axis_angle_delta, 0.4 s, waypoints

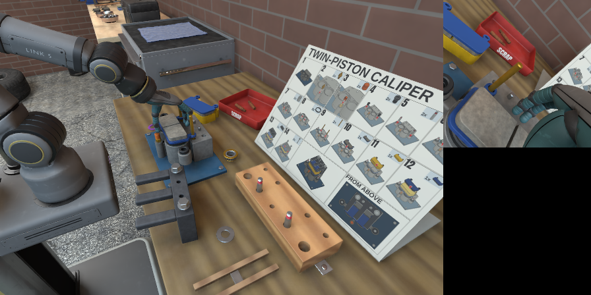R 370 -57 101, 0 0 -100, 100 -1 0, 66, tips 13 0 105, 20 78 106, 5 78 106. Base. Camera 252 -620 457, 33 72 -62, 90 -44 -3

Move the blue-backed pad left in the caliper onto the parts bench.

position: 0.0 -0.1 0.0; gripper: 5.7; thumb: 0.0 0.4 0.0; index: 0.0 -0.4 0.0; middle: 0.0 -0.5 0.0
base: 0.0 0.0 0.0
